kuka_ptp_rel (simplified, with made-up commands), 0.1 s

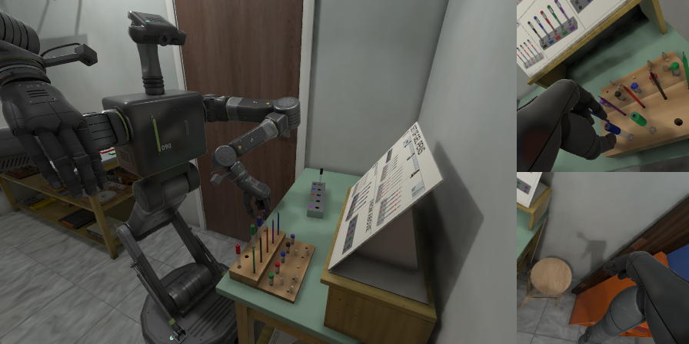R joints 107 79 -61 118 -90 99 -143, 370 -363 436, 0 0 -100, 100 0 0, 96, tips 15 -12 123, 21 106 124, 4 106 125, -13 107 122, -28 104 102. L joints 93 18 -111 122 48 -98 130, 394 51 128, 6 2 -100, -93 -36 -6, 13, tips 15 -27 124, 15 -66 125, 7 -44 75, -10 -40 66, -21 -39 60. Torso joints 296. Base. Camera 797 -464 589, -56 72 -42, 79 61 -2

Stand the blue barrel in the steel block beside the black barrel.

L: PTP_REL {A1 -0.27, A2 -0.03, A3 -0.16, A4 -0.14, A5 -0.32, A6 0.08, A7 0.05}
L: GRIP(12.6)
